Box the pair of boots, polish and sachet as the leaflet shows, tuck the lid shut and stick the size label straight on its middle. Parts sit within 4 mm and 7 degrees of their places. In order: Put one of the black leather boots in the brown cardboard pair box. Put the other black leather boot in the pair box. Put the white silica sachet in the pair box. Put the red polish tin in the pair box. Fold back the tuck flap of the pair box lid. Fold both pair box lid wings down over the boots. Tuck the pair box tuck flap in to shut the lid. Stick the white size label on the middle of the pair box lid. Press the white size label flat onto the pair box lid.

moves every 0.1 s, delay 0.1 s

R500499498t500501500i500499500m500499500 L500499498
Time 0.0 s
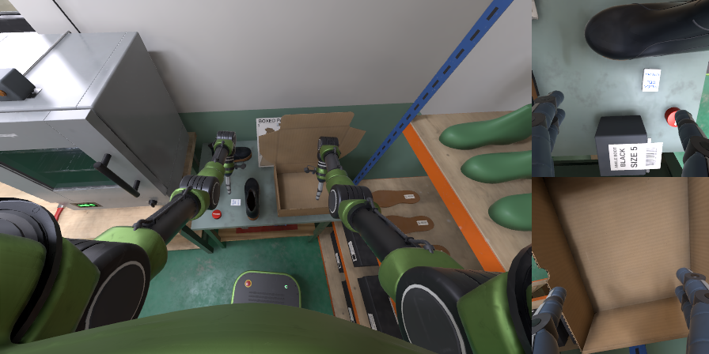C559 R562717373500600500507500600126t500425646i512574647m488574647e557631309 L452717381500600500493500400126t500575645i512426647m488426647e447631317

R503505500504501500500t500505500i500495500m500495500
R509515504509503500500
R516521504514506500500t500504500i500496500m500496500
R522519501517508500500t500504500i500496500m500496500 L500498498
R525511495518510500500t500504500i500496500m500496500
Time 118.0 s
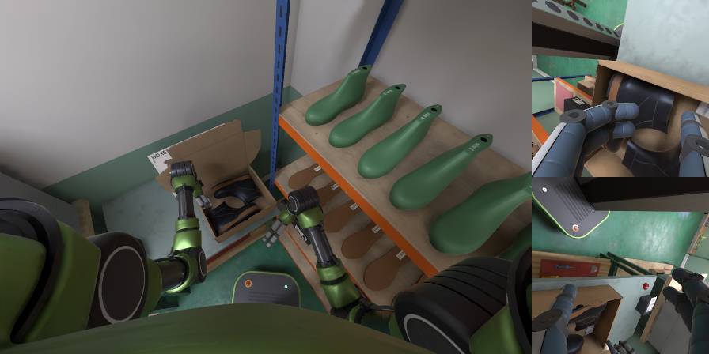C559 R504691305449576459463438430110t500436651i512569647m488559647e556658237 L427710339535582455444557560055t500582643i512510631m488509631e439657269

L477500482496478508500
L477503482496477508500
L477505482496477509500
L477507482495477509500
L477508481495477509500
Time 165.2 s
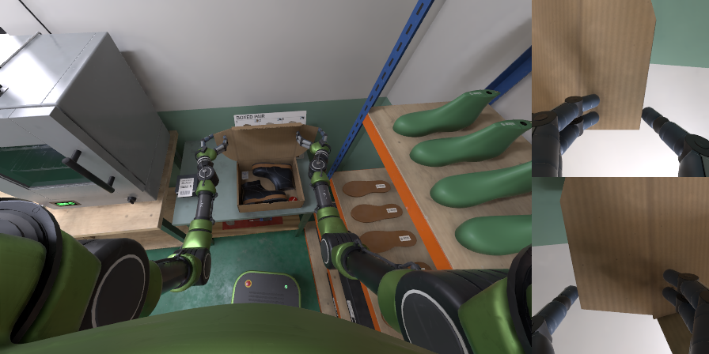C559 R549676422468509594405500468100t500441646i512558646m488558646e552651279 L440675413533509594406500533050t500534645i512467647m488467647e442656269

R491499469 L514499471500498500500
R488499469500501500500 L516499470500497500500
R483499471501502500500t500505501 L520499473500494500500
R478498474501503499500t500508501 L525499478501493500500
R473498478501504499500t500514503 L530499484501491500500t500493500
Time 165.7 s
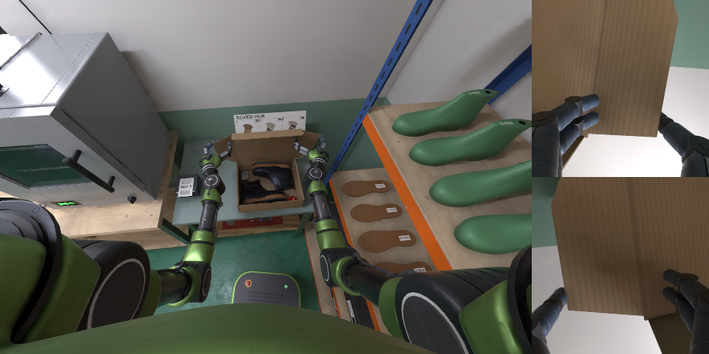C559 R545676412471509595404499471111t500430643i512558646m488558647e551655269 L445675403528509596404500528057t500541646i512467647m488467647e443658260

R469497483501504499500t500517503 L534498489501489500500t500490500
R467498489500505500500t500517503 L534499494500487500500t500491500
R465499495500505500500t500514502 L534500501500486500500t500492499
R465500501500506500500t500511502 L534501507500485500500
R467500505500506500500 L532500511500486500500t500494499
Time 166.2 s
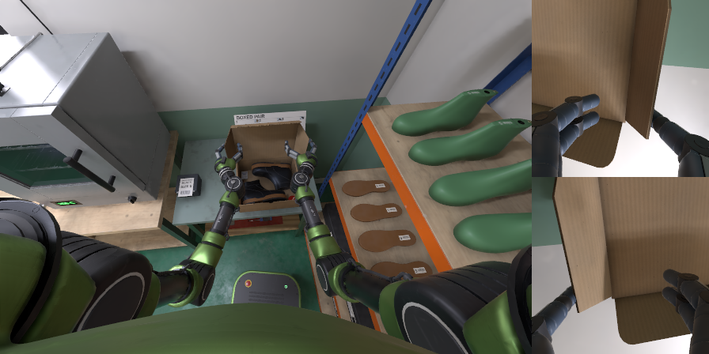C558 R534675407478509597402500478096t500445646i512558646m488558647e548656266 L458675401512509599401500512050t500534646i512467647m488467647e445658261

R477499505t500504501 L524499509500489500500
R487499502t500502501
Rt500501500 Lt500497500
Rt500500501 L502499499
Rt500499500 Lt500498500
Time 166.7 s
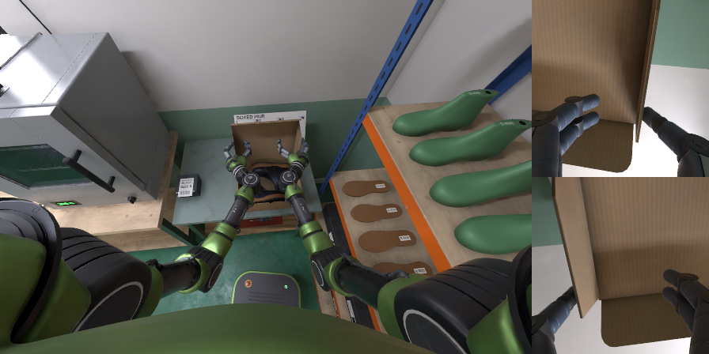C559 R527676408483509598401500483095t500446646i512558646m488558647e545654269 L464675403500509600400500500048t500532645i512467647m488467647e449656268

Rt500499500
Rt500499499
Rt500498499i500495500m500495500 Lt500499500i500505500m500505500
R502499500 L499499499
R503499500t500499500i500495500m500495500 L497499499i500505500m500505500
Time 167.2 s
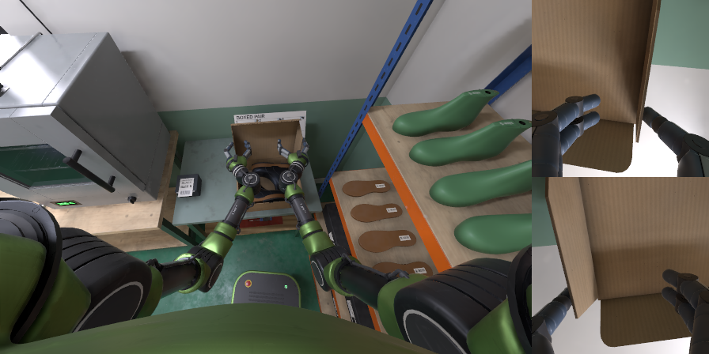C559 R527675408483509598402500483098t500441645i512556646m488556646e545654269 L465675403500509600400500500047t500533646i512469647m488469647e450656269

R504499500i500495500m500495500 L495499499t500499500i500505500m500505500
R504499500i500495500m500495500 L495499499i500505500m500505500
R504499500i500494500m500495500 L495500499i500505500m500505500
R505500499i500494500m500495500 L496500499i500505500m500505500
R505500499i500495500m500495500 L496499499i500505500m500505500
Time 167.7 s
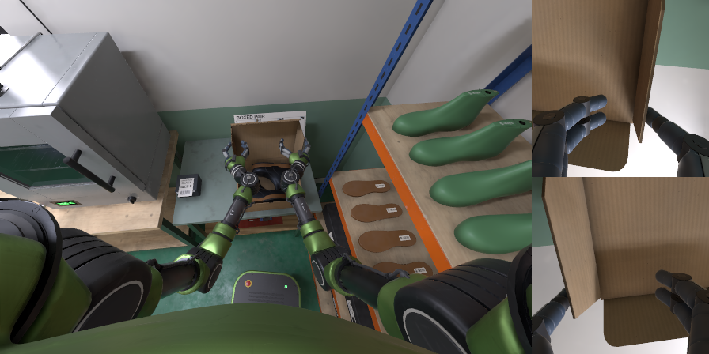C559 R528675409482509598402500482093t500439645i512549646m488549646e545654269 L463675403500509600400500500040t500533646i512476647m488476647e449657268

R505499499i500495500m500495500 L497499499i500505500m500505500
R505499500i500495500m500495500 Li500505500m500505500
R504499500i500495500m500495500 Li500505500m500505500
R504499500i500495500m500495500 Li500505500m500505500
R504499499i500495500m500495500 Li500505500m500505500
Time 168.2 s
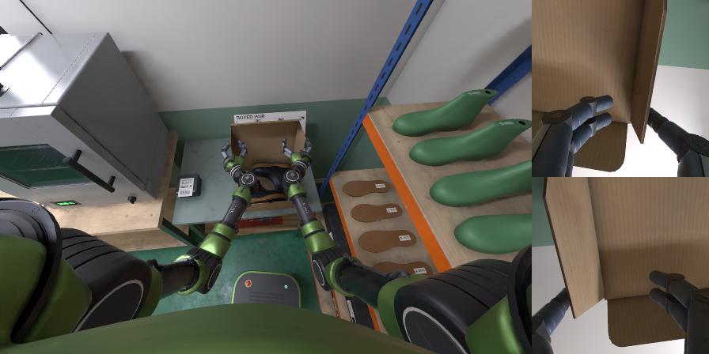C559 R530676409482509598402500482085t500439645i512541646m488542646e546654269 L462675403500509600400500500033t500533646i512483647m488484647e449657268

R504499499i500495500m500495500 Li500505500m500505500
R504499499i500495500m500495500 Li500505500m500505500
R504499500i500495500m500495500 Li500505500m500505500
R505499500i500495500m500495500 Li500505500m500505500
R505499500i500495500m500495500 Li500506500m500505500
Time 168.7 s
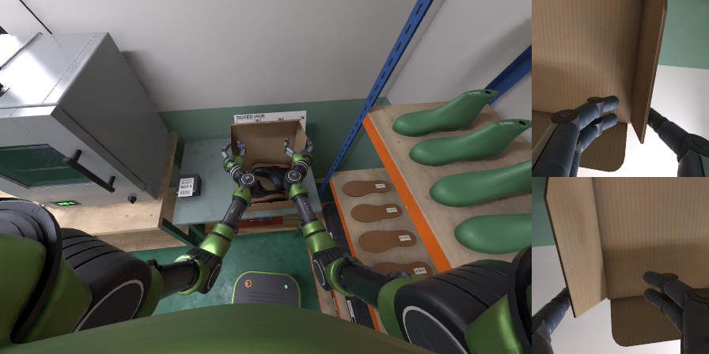C559 R532676409482509598402500482078t500439645i512534646m488535646e546655269 L462675403500509600400500500026t500533646i512490647m488491647e449657268

R505499499i500495500m500495500 Lt500497499i500502499m500502499
R505499499i500495500m500495500 Lt500488497i500507496m500507496
R505499499i500495500m500495500 Lt500477493i500513493m500513493
R505499499i500495500m500495500 Lt500471489i500517490m500518490
R504499499i500495500m500495500 Lt500478491m500513493
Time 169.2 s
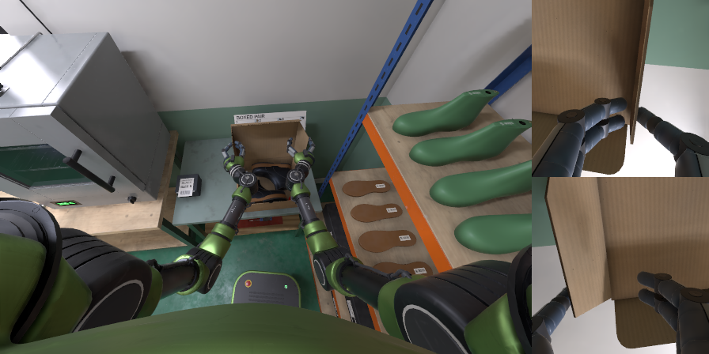C559 R534676409483509598402500482071t500439645i512527646m488528646e547655269 L462675403500509600400500500002t500521643i512502642m488502642e449657268

R504499500i500495500m500495500 Lt500481492i500513494m500513494
R504499500i500495500m500495500 Lt500482493
R505499500i500495500m500495500
R504499499i500495500m500495500 Lt500481492i500513493m500513493
Ri500495500m500495500 Lt500480492i500514493
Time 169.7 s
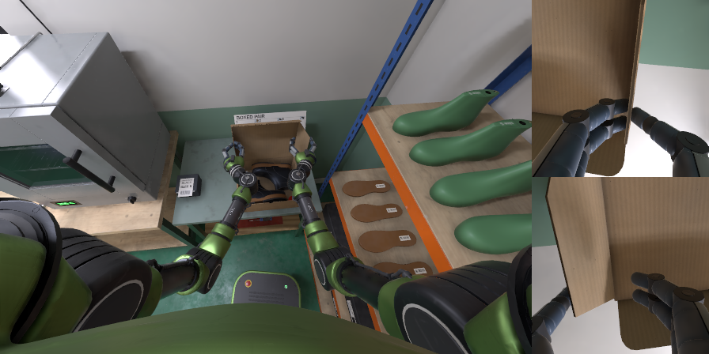C559 R536676410482509598402500482064t500439645i512520646m488521646e547655269 L462675403500509600400500500000t500519642i512504642m488504642e449657268

Ri500495500m500495500 Lm500513493
Ri500495500m500495500
Ri500495500m500495500
Ri500495500m500495500
Ri500495500m500495500
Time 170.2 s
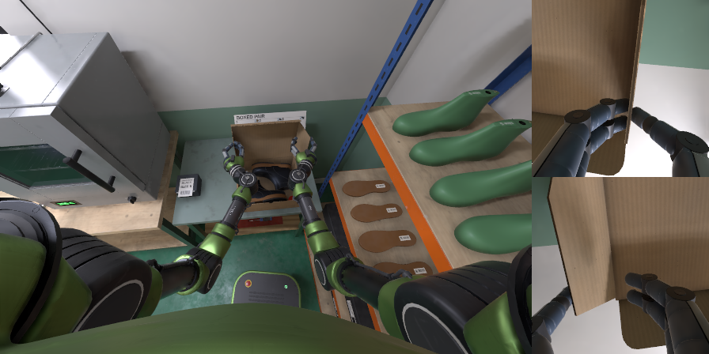C559 R536676410482509598402500482057t500439645i512513647m488514647e547655269 L462675403500509600400500500000t500519643i512504643m488505643e449657268

Ri500495500m500495500
Ri500495500m500495500
Ri500495500m500495500
Rt500503500i500499499m500499499
Rt500512502i500494497m500494497
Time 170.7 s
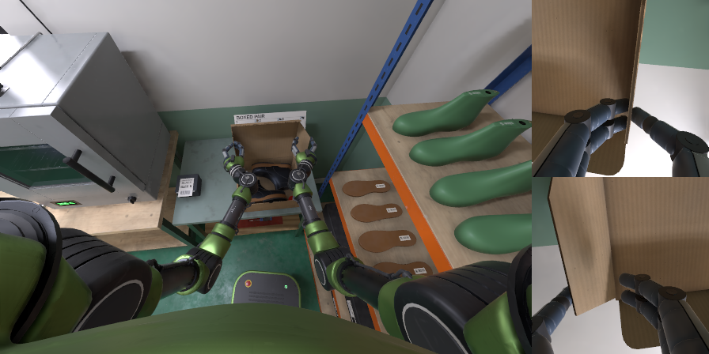C559 R536676410482509598402500482050t500439645i512506647m488507647e547655269 L462675403500509600400500500000t500519643i512504643m488505643e449657268

Rt500524501i500488493m500488493
Rt500533498i500482490m500482490
Ri500486492m500486492 L500499499
Rt500524493i500484494m500484494
Rt500519493i500490498m500490498
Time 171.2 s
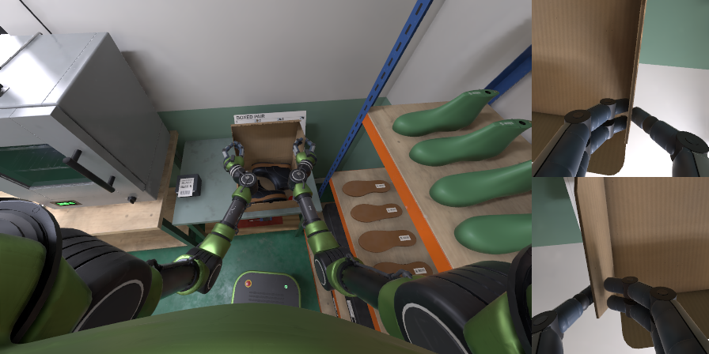C559 R536676410483509598402500483002t500470645i512489637m488490637e547655269 L462675403500509600400500500000t500519643i512504643m488505643e449657268

Rt500516494i500493499
Rt500517494
Rt500518494
hold
hold
hold
hold
hold
Li500514491
Ri500494496m500494496
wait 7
R496502489 L501503489
R493506478 L502507478
R491510470 L503511469
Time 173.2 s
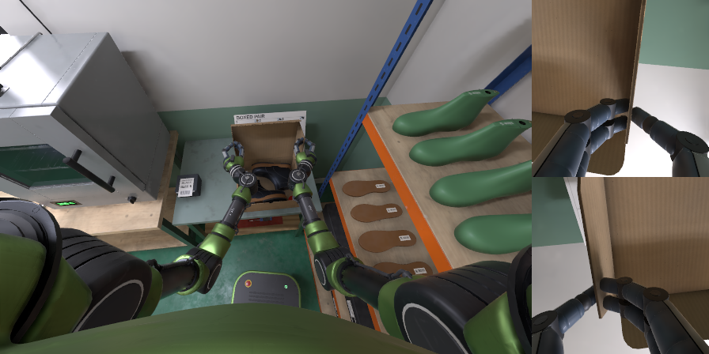C559 R536676409483509598402500483000t500472644i512486638m488486638e547655268 L461675403500509600400500500000t500519643i512505643m488505643e448657267

R491513466 L503514465
R494515467t500518495i500493496m500494497 L503516465
R497517468 L503518466
R500519470t500517495i500491494m500493496 L503520467
R501521470 L503522468
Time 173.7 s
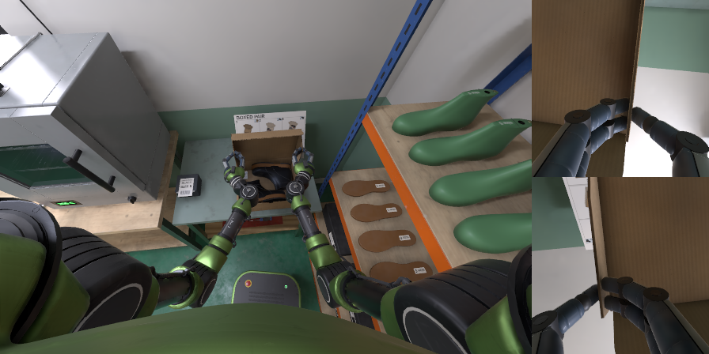C559 R534681397483509598401500483000t500472644i512487640m488487638e549657259 L463680391500508600400500500000t500519643i512504643m488505642e445658258

R502523471i500490492m500492495 L503524469
R502525472 L502526470i500515490
R501526473 L502527472
R501528474i500489491 L502528473
R501529476 L502529475
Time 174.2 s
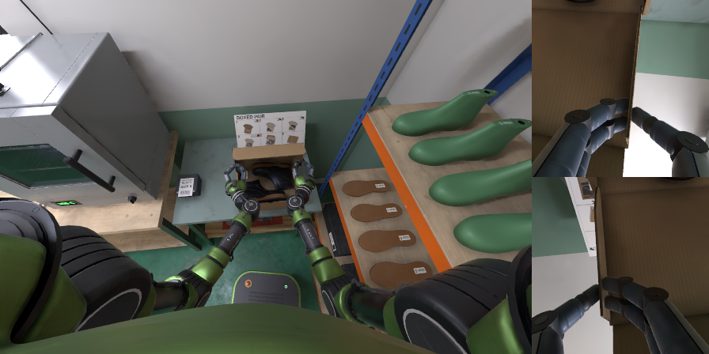C558 R535690386483508598401500483000t500472644i512487640m488487639e551658250 L464689380500508600400500500000t500519643i512504644m488505642e442658252

R501530478 L502530477
R501528481 L502528481i500516489
R500526484i500488490 L501526484
R500523487 L501523487
R500522489 L501522489
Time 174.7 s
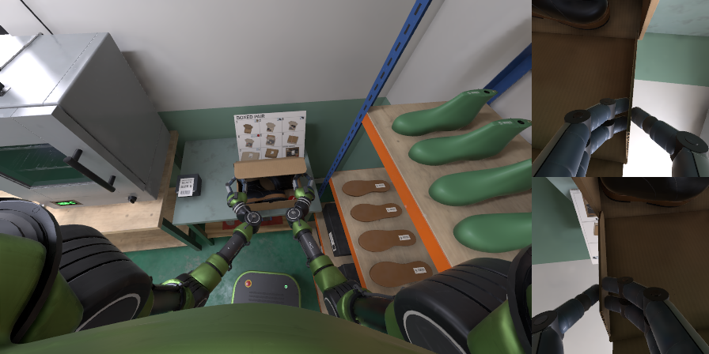C558 R536701378483508598401500483000t500472644i512487640m488486638e552658247 L465699371500508600400500500000t500519643i512504644m488505642e441658250

R500521490 L501521491
R500521491 L501520492
R500521492t500516496i500487489 L501521492
R499521493 L501521493i500517488m500512494
R499522493 L501521493
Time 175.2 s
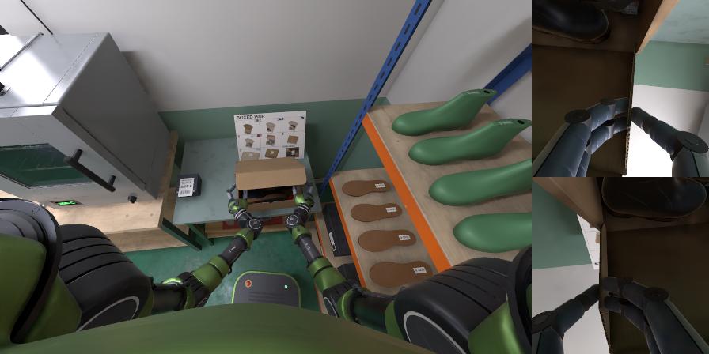C558 R536709374483508598401500483000t500472644i512487640m488486638e552658248 L465708367500508600400500500000t500519643i512504644m488505642e441658251

R499521494 L500520494
R499515496 L500515496
hold
Ri500486488m500492495
hold
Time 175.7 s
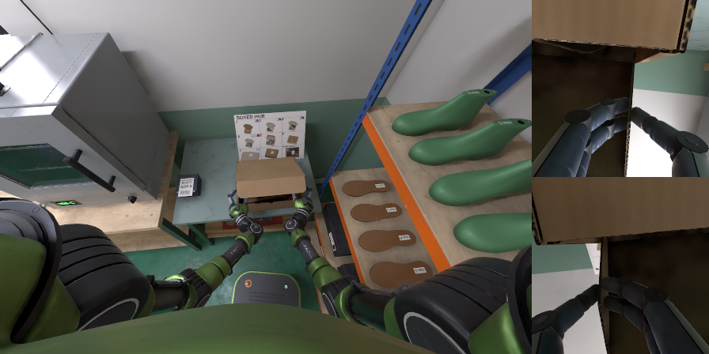C558 R536716372483508598401500483000t500471644i512487640m488486638e551658250 L465714365500508600400500500000t500519642i512504644m488505643e443658253

R499501500
hold
L500500500500500500500t500481492i500518487m500512493
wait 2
Rt500516496i500485487
L500500500500500500500
hold
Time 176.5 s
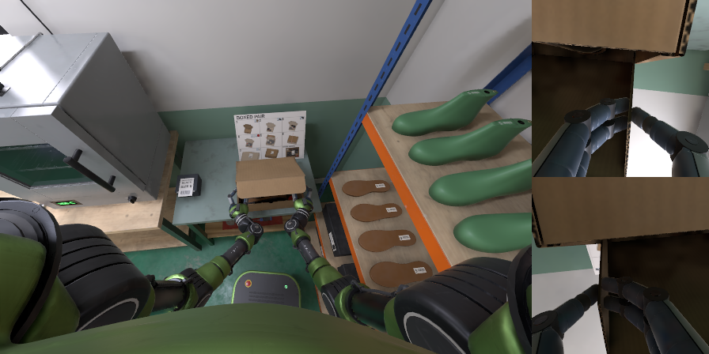C558 R536716372483508598401500483000t500471644i512487639m488486638e551658250 L465714365500507600400500500000t500519642i512504644m488505643e443658253

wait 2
Rt500511498i500489491m500494496 Lt500487495i500513491m500508495
Rt500503500i500497498m500498499 Lt500496499i500504498m500503499
Rt500499500i500501500m500501500 Lt500501500i500499500m500499500
Rt500498499i500503500m500503500 Lt500502500i500498500m500498500
Rt500498499i500504500m500504500 Lt500503500i500496500m500496500
Rt500497500i500507501m500507501 Lt500504500i500494500m500494500
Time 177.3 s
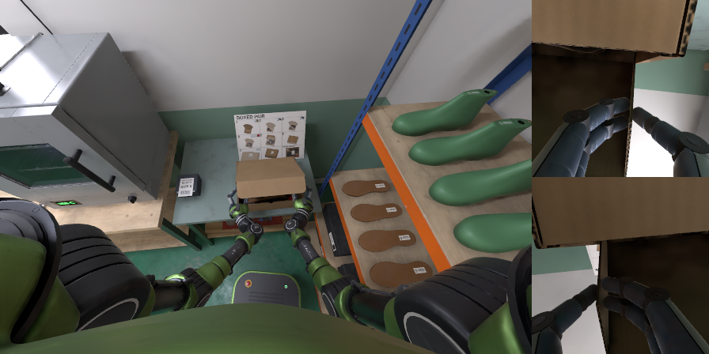C558 R536716372483509598401500483003t500468644i512488639m488487638e551658250 L465714365500507600400500500002t500522643i512502644m488503643e443658253

R500500499500500500500t500487501i500524505m500524506 Lt500516502i500476502m500475503
Rt500484501i500529506m500530507 Lt500522502i500476502m500476503
Rt500485501i500532506m500532507 Lt500520502i500476502m500475503
Rt500497500i500523503m500524503 Lt500506500i500485501m500484501
Rt500505501m500515502 Lt500496500
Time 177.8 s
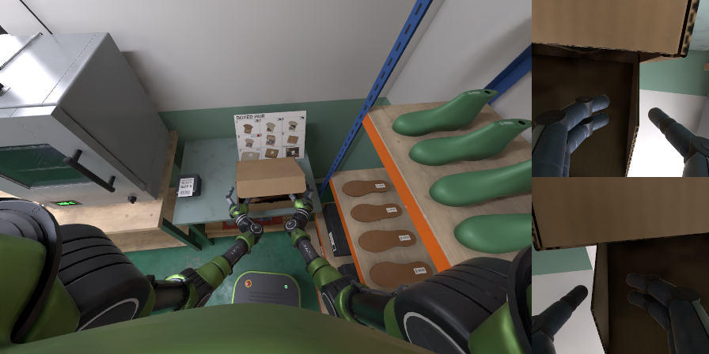C559 R536716372483509598402500483052t500451645i512520646m488519646e551658250 L465714365500507600400500500051t500544645i512476646m488477646e443658253

Rt500509500i500507500 Lt500492500
Rt500509500i500503500 Lt500492500i500498500
Rt500508500 Lt500492500
R500499498t500507500 L500499497
R501499492t500507500 L501500492499501500500
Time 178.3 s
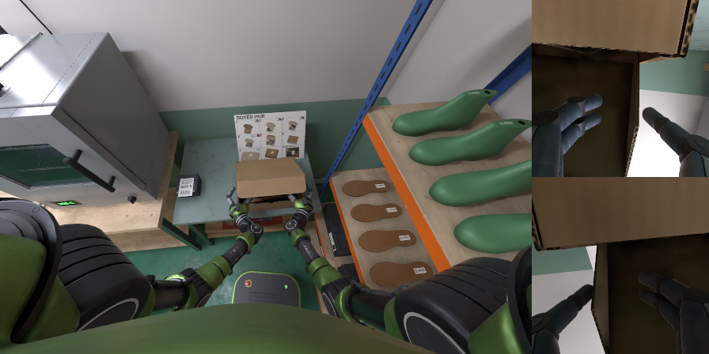C559 R536716372483509598402500483051t500462645i512530646m488530647e551658250 L465714365500507600400500500047t500534645i512470646m488470646e443658253

R501499485 L501500486
R501500480t500505500 L502500481
R501499478t500505500 L502499479
R502499477t500505500 L502500478
R502499478 L502500478
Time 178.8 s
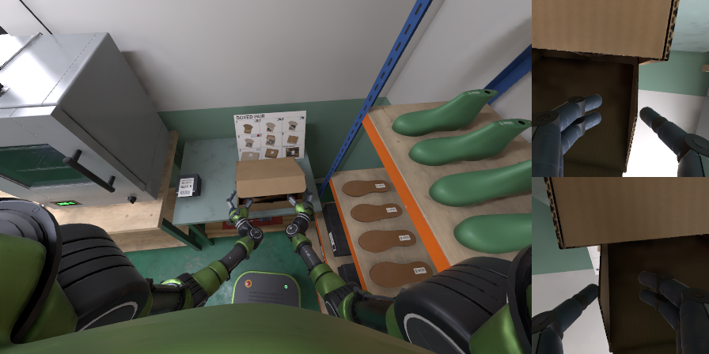C559 R536716366483509598402500483046t500467646i512530646m488530647e552658245 L466715359501508600400500501045t500532645i512470646m488470646e440658250

R501500478t500504500 L501500478
R501500480t500501500 L501500480
R501499486t500499500 L501499486
Rt500498500
hold
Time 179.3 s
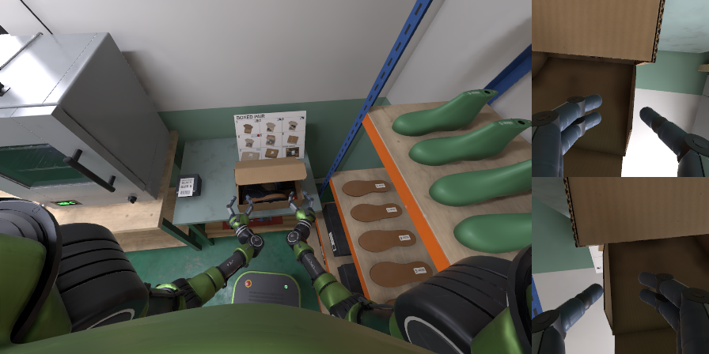C558 R537716359483509598402500483043t500470646i512530646m488530647e555658238 L467715352501508600400500501045t500532645i512470646m488470646e437658246

hold
R500500499
hold
R498498498499500499500t500495500i500505501m500505500 L498500500499499498500t500495500i500505500m500504500
R489490495496499493500t500488500i500513501m500512500 L488501504497497493500t500490500
R479483492492497486500i500512500 L477503509494495486500t500495500m500504500
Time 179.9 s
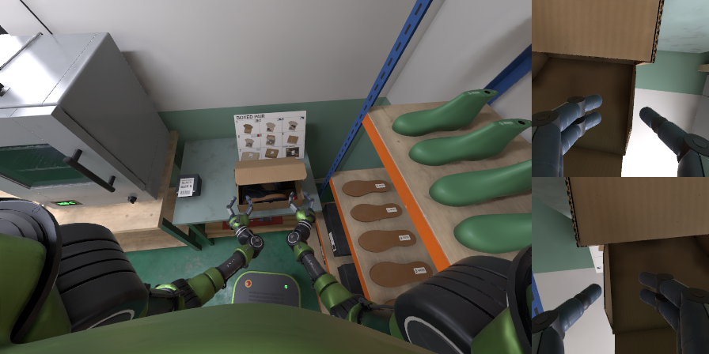C559 R537716358483509598402500483046t500468646i512531646m488531647e556658238 L466715351500509600400500500044t500531645i512471646m488470646e436658246

R471476489489496481500 L468504512493493481500t500495500i500504500m500504500
R468474487487496479500 L465505512492493479500t500497500i500504500m500504500
R468472486487496479500 L464505512492492479500i500504500m500504500
R469471486486495480500m500501500 L464505512492492478500t500499500i500501500m500500501
R470471486486495480500 L463506512492492478500t500494498i500504499m500504499
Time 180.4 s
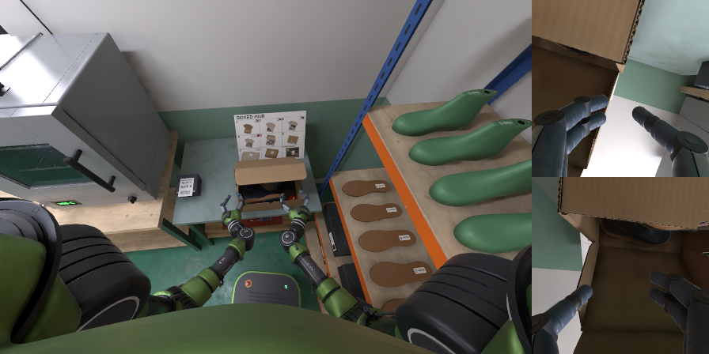C558 R527708354483527595405520477068t500457646i512542647m488541647e560657233 L455717356495518598403523491028t500522645i512477646m488477646e435657241

R472470486485495480500 L463506511492492478500t500500501i500501500m500502500
R474470485485494480500 L462506509493492478500t500496499i500503499m500503499
R476469484485494481500 L461506508494492478500t500503501i500500501m500500501
R479468483485492481500 L460506505496493477500
R482467483485491481500 L460507504497493477500i500499501
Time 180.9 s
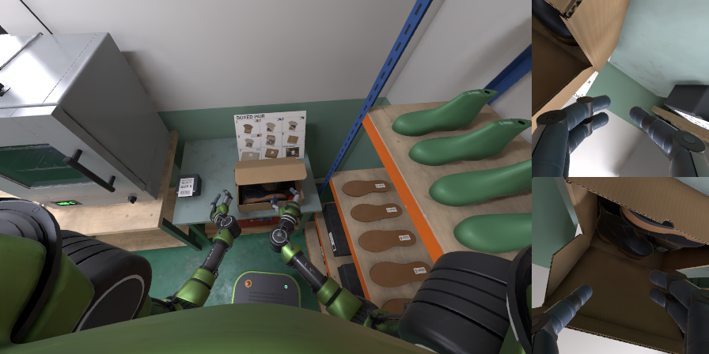C558 R516697349488550586415540465068t500457646i512542647m488542647e564657232 L440720361492531595416550477023t500519645i512480646m488479646e438657236

R486466485486489482500 L459507501498492477500
R489466488486488483500 L459508499499492477500
R493467493488486484500 L458507497500492477500
R495469498489484484500 L458507495502492477500
R496470505490483484500 L458508493503491478500
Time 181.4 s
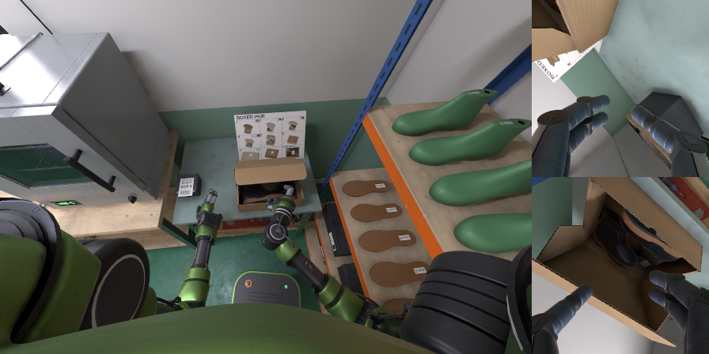C558 R510684343491569572433549444068t500457646i512542647m488542647e565657233 L423724361494536593440573468026t500522645i512479647m488478647e444657236

R497471513490482485500 L458509491503491478500
R498472519491482485500 L457510490504490478500
R499474525492482485500 L457510489505490478500
R500476528493481484500 L457510487506490478500
R501478531493481485500 L458510486506491478500
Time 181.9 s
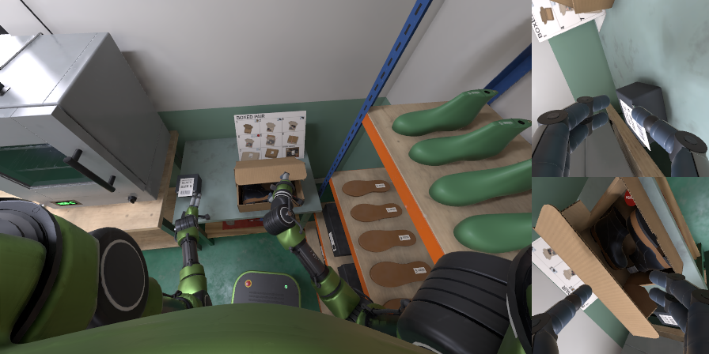C558 R509673348491580559461552424068t500457646i512542647m488542647e560658237 L406728358493533594470589466026t500522645i512479647m488478647e448657241

R502479533494480485500 L458510485507492478500
R503481535495480485500 L462509486508493480500
R503485536496480485500 L473505490506495486500
R503489534496481486500 L486502494
R503493524498486491500
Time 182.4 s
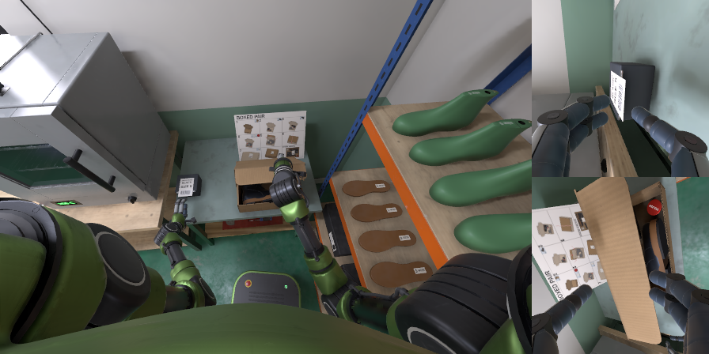C559 R509665361494587549494549413068t500457646i512542647m488542647e551658249 L390732353491526596500596474026t500522645i512479647m488478647e446658249

hold
hold
hold
hold
hold
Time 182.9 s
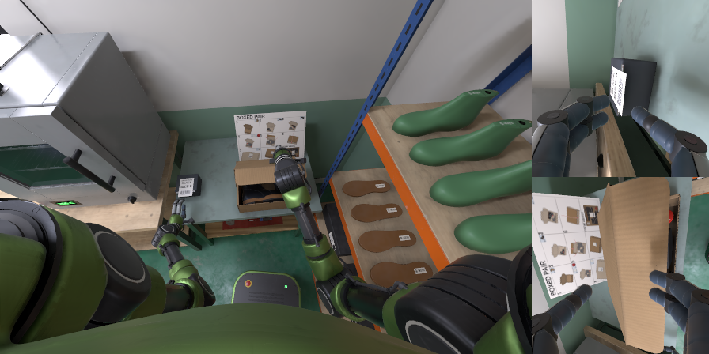C559 R510664368495588547509547412068t500457646i512542647m488542647e548657254 L388732352491526596502597474026t500522645i512479647m488478647e446658249

hold
hold
R501500499
R501500498 L501500499
hold
hold
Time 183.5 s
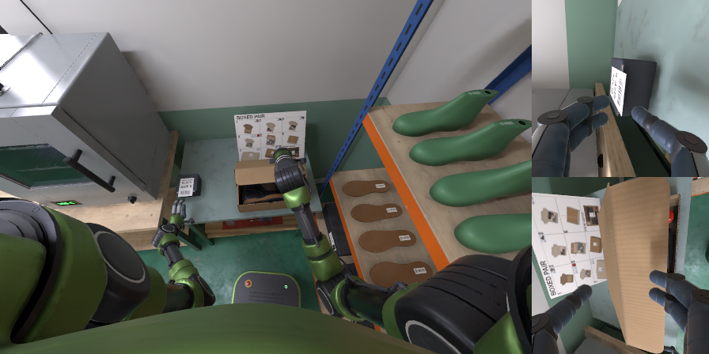C559 R510664368495588547509547412068t500457646i512542647m488542647e548658254 L388732352491526596502597474026t500522645i512479647m488478647e446658249

hold
R501501499
R501506501
R501512503
R500517504
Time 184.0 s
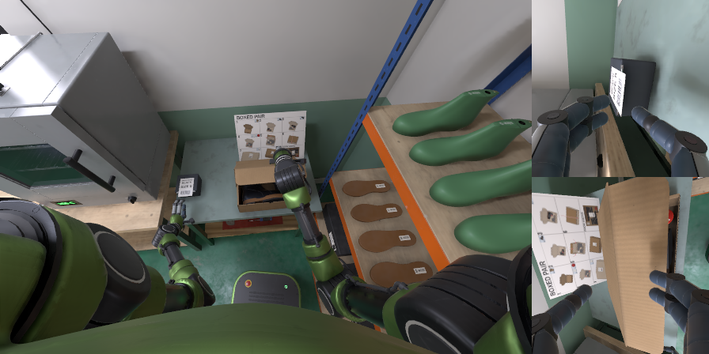C559 R510665368495588547509547412068t500457646i512542647m488542647e548658254 L389732352491526596502597474026t500522645i512479647m488478647e446658249

R500520504501500500500
R501520501502500500500
R501520498503500500500
R501519494504500500500
R501519491505500500500
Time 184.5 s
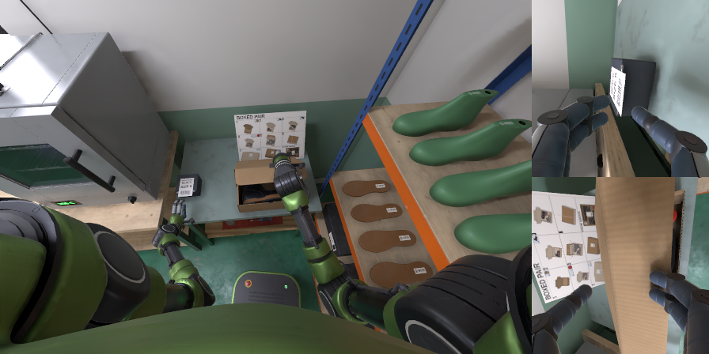C559 R510673369495587549509549413068t500457646i512542646m488542647e549658252 L389732352491526596502597474026t500522645i512479647m488478647e446658249

R501520489506500501500
R501520489506500501500m500501500
R501521491506500501500
R501521492506500500500
R501521493506500500500m500502500
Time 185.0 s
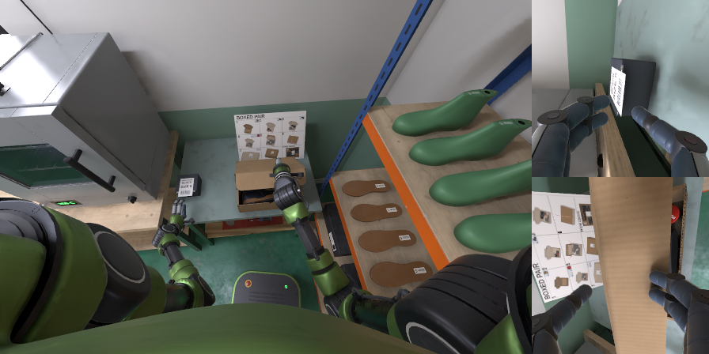C558 R510681366494583555508555417068t500457646i512542646m488542647e553658245 L389732352491526596502597474026t500522645i512479647m488478647e446658250

R501521493506500501500
R501521494506500501500
R501522495506500501500
R501521496507500501500
R501522496507500500500
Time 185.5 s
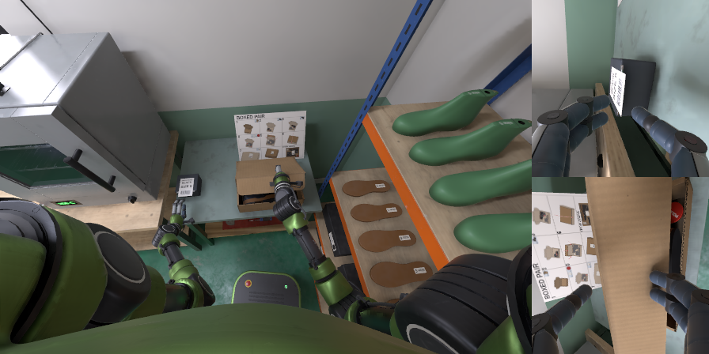C558 R510689364494579562507562422068t500457646i512542646m488543646e555658240 L389732353491526596502597474026t500522645i512479647m488478647e446658250

R501522498507500500500
R501522499507500500500
R501522500507500501500
R500522500506499501500
R500522500
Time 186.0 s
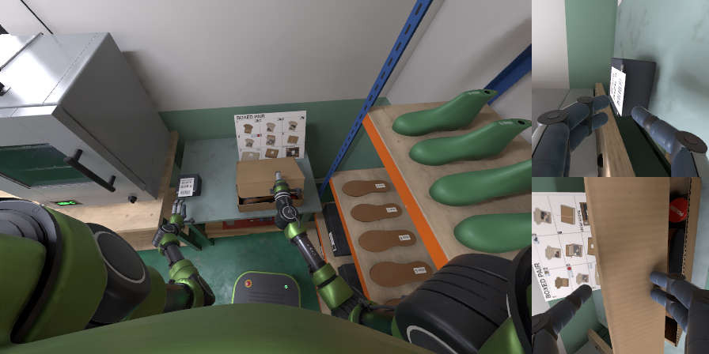C558 R510698363493573568507569428069t500457646i512543646m488543646e557658238 L389732353491526596502597474026t500522645i512479647m488478647e446658250

R500522500502500500500m500500501
R501521501
R501521501i500499501m500499501
R501520501499500500500m500498500
R500520501497500500500i500498501
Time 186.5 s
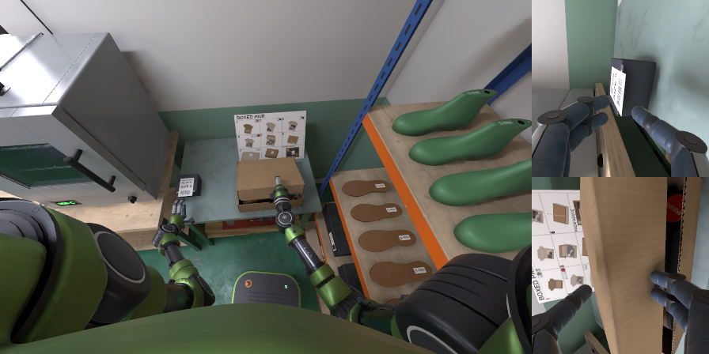C558 R510707363493571570507570429070t500457646i512543647m488544647e556658239 L389732353491526596502597474026t500522645i512479647m488478647e446658250

R500519501495500500500i500498500
R500518502493500499500i500498500m500498500
R501518504490501499500m500498500
R501516505488501499500m500498500
R501514505485501499500
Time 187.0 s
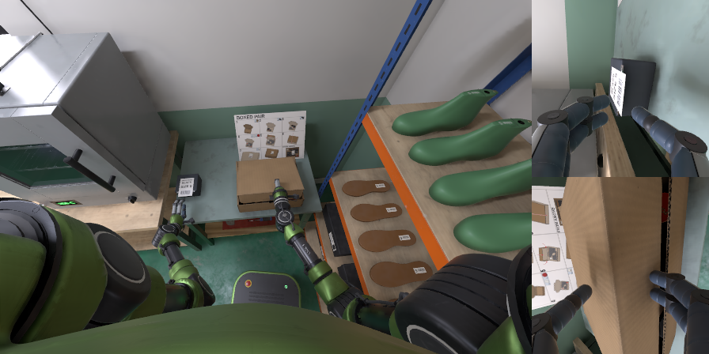C558 R510716363494578562508563423069t500457646i512543647m488543647e555658242 L388732353491526596502597474026t500522645i512479647m488478647e446658250

R500511504483500498500i500498500
R501507501480500498500
R501504498479500498500m500497500
R500501497483499499500i500498500m500498500
Rt500505500i500497500m500497500
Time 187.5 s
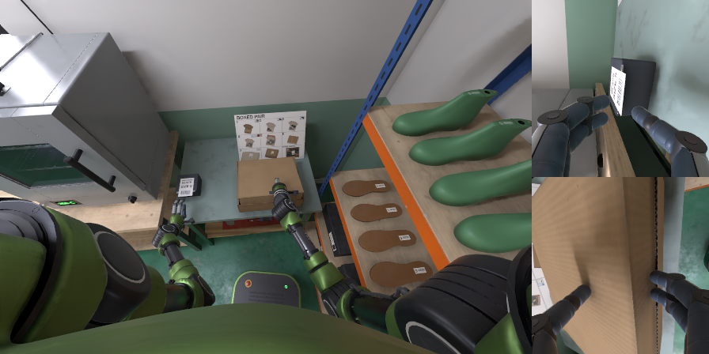C558 R511719363496591542508542410070t500456646i512542647m488543647e552658248 L389732353491526596502597474026t500522645i512479647m488478647e446658250

Rt500507500i500497500m500497500
Rt500501500i500501500m500501500
Rm500501500
R500500499
R500501499497500499500 L500499499
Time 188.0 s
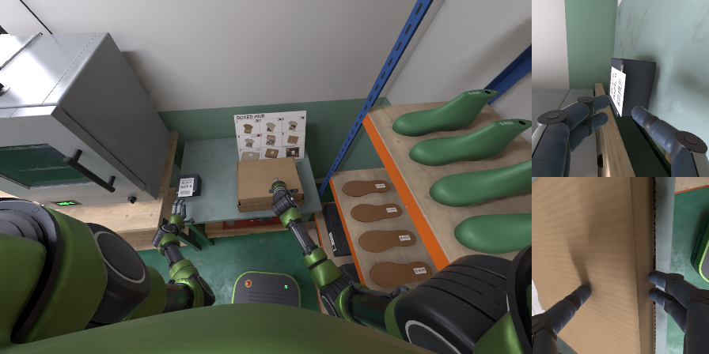C559 R510720362496593536509536407068t500456646i512542647m488542647e551658249 L388732352491526596502597474026t500522645i512479647m488478647e446658249

R500502498492500499500
R500504497488500499500
R501506496485500499500
R500506496485500499500t500502500
R500506496485500498500
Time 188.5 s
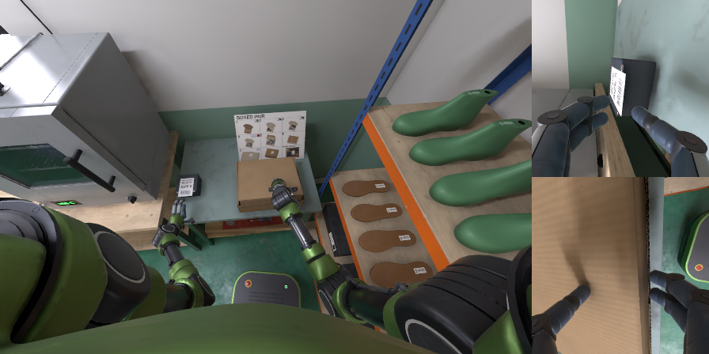C559 R510721362497597524509524403070t500455645i512542647m488542647e549658253 L388732352491526596502597474026t500522645i512479647m488478647e446658250

R500507496486500498500
R501507497486500499500t500503500
R501507497487500499500
R501506498489500499500t500504500
R501504498492500499500
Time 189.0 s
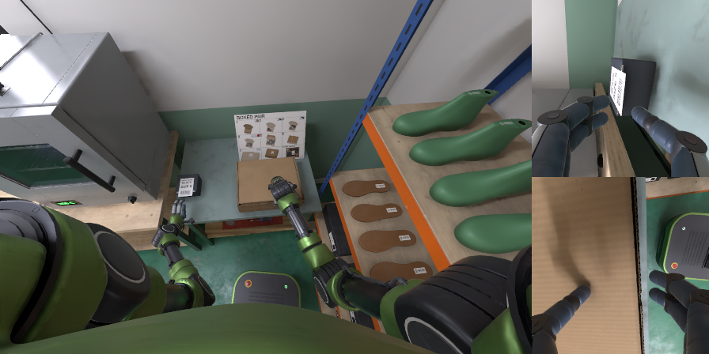C559 R510724360499600505509505401069t500456645i512542647m488542647e546657260 L388732352491526596502597474026t500522645i512479647m488478647e446658249

hold
hold
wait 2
R500501499
R500502499t500501500
R500503499
